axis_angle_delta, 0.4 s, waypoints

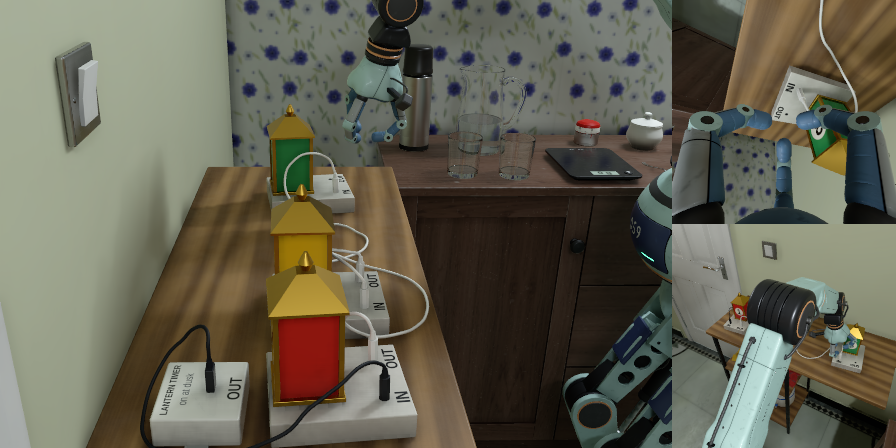R 583 -54 134, 19 -18 -97, 98 -3 19, 31, tips 0 -23 133, 20 12 132, -20 12 132. Base. Camera 656 1149 493, -2 -92 -40, -100 2 1

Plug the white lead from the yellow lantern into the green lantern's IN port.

position: -4.6 0.2 3.5; rotation: 0.01 0.98 -0.19 0.3; gripper: 3.1; thumb: 0.0 0.0 0.0; index: 0.0 0.0 0.0; middle: 0.0 0.0 0.0
base: 0.0 0.0 0.0
